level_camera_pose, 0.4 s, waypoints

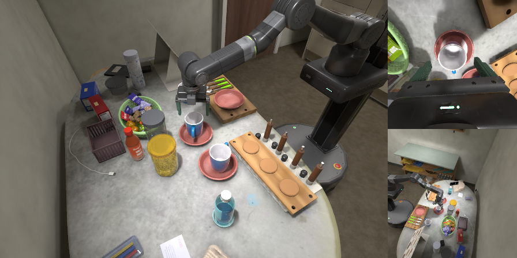R -32 612 674, 0 100 0, 100 0 -8, 106. Base. Camera 748, -4 73 68, 100 5 0
R492653419500600500600500492106 B500500500

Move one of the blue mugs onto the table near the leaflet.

R492668419
